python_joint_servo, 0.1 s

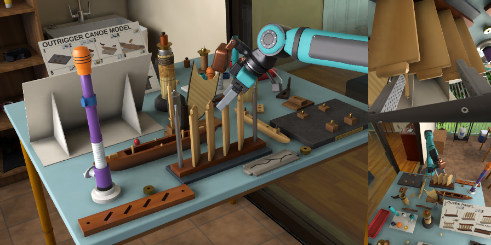R joints -37 -12 103 21 54 -34, 496 412 196, 28 58 -76, -90 44 0, 81. Camera -693 697 724, 89 -12 -44, -17 -98 -7
arm.servo_j([-0.651, -0.217, 1.793, 0.365, 0.947, -0.585])
arm.gripper.move(0.081)

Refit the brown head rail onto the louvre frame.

arm.servo_j([-0.682, -0.213, 1.714, 0.338, 1.013, -0.551])
